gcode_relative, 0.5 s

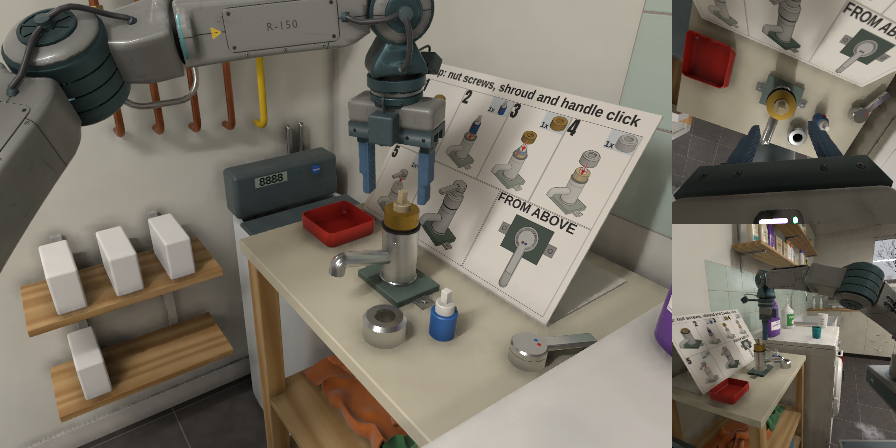R 642 -86 950, 6 -1 -100, 12 -99 2, 68. Base. Camera 97 -405 1235, 70 54 -47, 61 -79 -1

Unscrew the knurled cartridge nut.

G91 G1 X25.9 Y5.3 Z-41.7 A0.2 B2.7 C1.6 S68.0
